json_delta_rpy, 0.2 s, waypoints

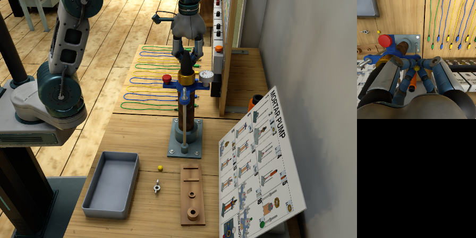R 576 59 291, 0 0 -100, 78 63 0, 11, tips 0 -14 158, 15 0 158, 0 16 158, -15 0 158. Base. Camera 542 -793 794, 0 74 -67, 100 -1 -1

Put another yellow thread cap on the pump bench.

{"arm": {"position": {"x": 0.3, "y": 0.2, "z": -0.2}, "grip": 0.00, "thumb": {"thumb_x": 0.0, "thumb_y": 28.2, "thumb_z": -18.4}, "index": {"index_x": -37.9, "index_y": 0.0, "index_z": -29.9}, "middle": {"middle_x": 0.0, "middle_y": -39.3, "middle_z": -30.2}, "ring": {"ring_x": 38.0, "ring_y": 0.0, "ring_z": -29.9}}}
